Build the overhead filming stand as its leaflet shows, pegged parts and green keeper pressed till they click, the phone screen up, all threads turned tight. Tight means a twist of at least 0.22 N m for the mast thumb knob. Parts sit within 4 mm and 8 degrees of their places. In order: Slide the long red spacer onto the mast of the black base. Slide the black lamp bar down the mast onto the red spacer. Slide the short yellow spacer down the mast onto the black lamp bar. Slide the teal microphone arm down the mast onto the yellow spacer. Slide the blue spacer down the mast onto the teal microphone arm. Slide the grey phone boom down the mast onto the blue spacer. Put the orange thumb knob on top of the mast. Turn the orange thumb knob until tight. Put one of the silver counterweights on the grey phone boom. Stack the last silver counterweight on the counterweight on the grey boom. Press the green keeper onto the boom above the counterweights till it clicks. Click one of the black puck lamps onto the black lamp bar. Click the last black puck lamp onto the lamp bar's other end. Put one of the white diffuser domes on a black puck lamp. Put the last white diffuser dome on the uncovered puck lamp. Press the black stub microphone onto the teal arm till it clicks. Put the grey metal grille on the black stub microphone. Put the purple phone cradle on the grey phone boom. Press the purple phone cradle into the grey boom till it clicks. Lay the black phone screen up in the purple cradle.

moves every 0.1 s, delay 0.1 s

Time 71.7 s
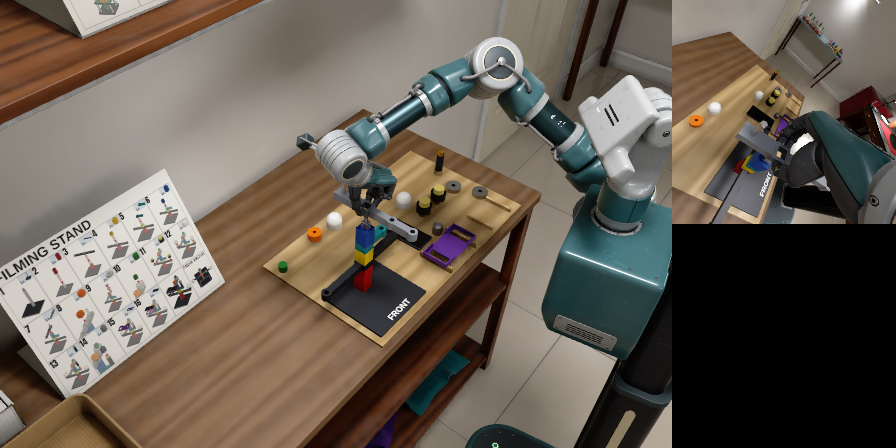C543 R522728506499600500563501578024t515528624i524567625m506567625r490543556l478542551e577658520

R501501499500500499500
R501502499500500496500
R501504499500500496500
R501505499
R501505499
R501504499
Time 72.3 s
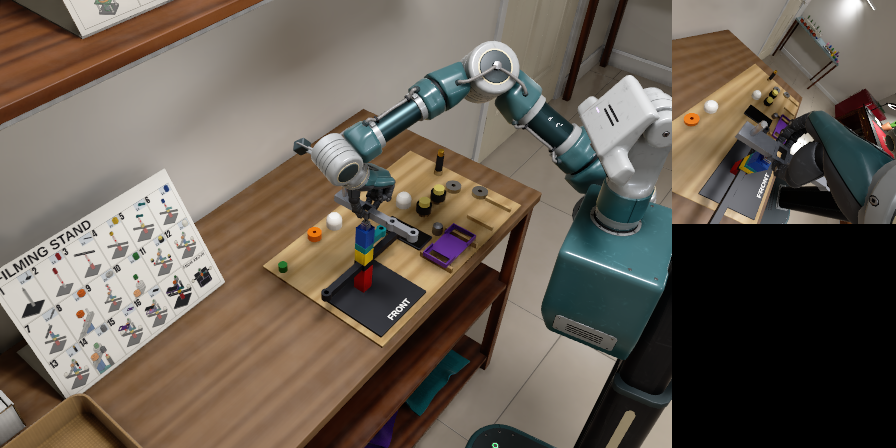C543 R522730506504600500563498578024t515528624i524567625m506567625r490543556l478542551e576660519

R501504499
R501505499
R500505499
R500505499
R501505499
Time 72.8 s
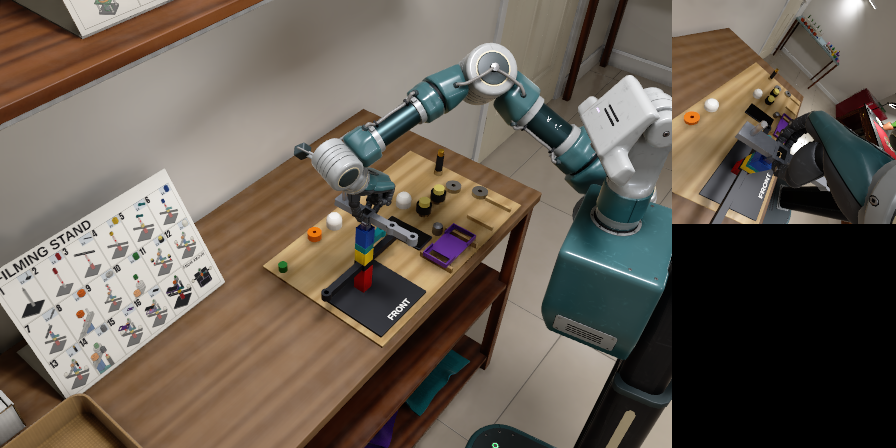C543 R522733506503600500563498578024t515528624i524567625m506567625r490543556l478542551e575661520

R501505499t502518495i498490497m500489495
R501504499
R501504498
R501505499
R500505499i499491498m499491497
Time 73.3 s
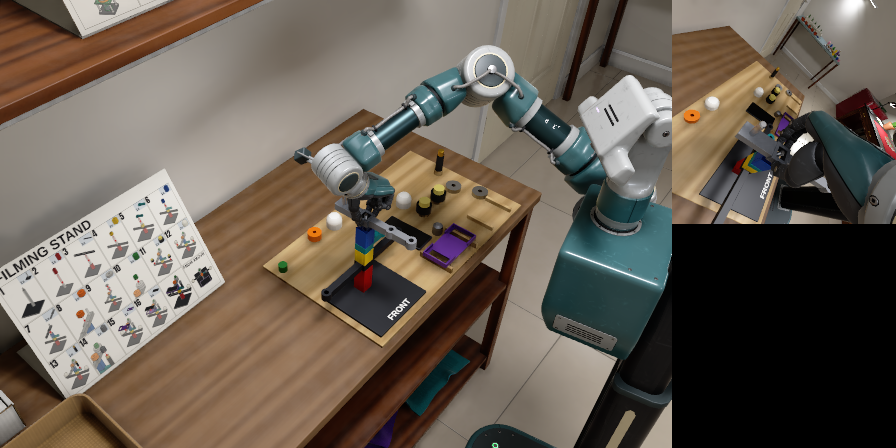C543 R522736506503600500563498578024t516527624i523567625m507566624r490543556l478542551e574663520

R500504499
R500504499
R501505499
R501505499
R501504499
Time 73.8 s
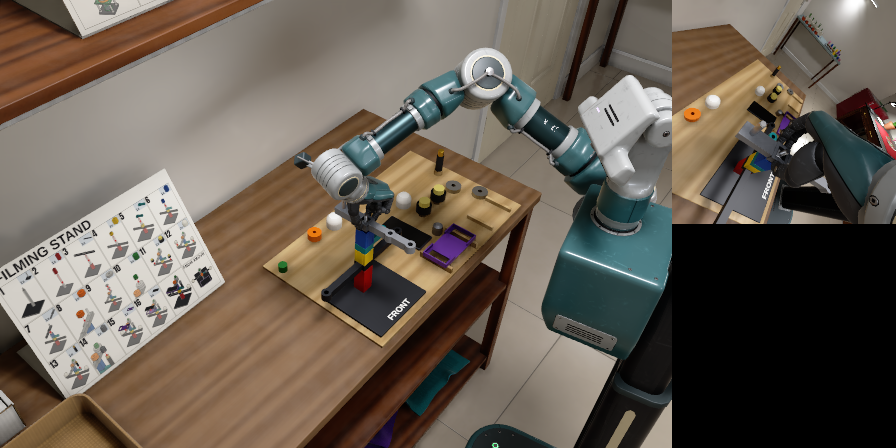C543 R522739506503600500563498578024t516528624i523567625m507566625r490543556l478542551e573664520

hold
hold
R500500498500498500500
R500501498500497500500
hold
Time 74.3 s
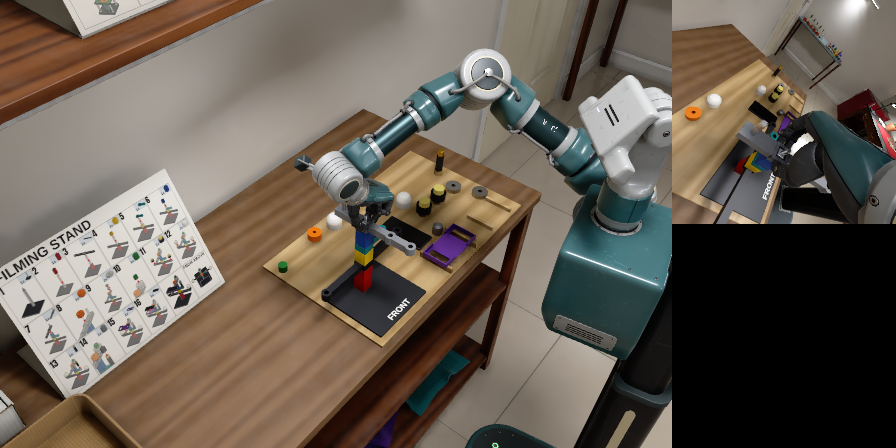C543 R522740506503600500562498579024t516528624i523567625m507567625r490543556l478542551e573664520

Rt500514496i499493498m500493497
Rt500505499i500498499m500497499
Rt500499500i500501500m500501500
Ri500501500m500501500
Rt500498500i500502500m500502500
R501500499t500498500i500502500m500502500
Rt500493500i500506500m500506500r500499501l500499501
Rt499494500r500499502l500500503
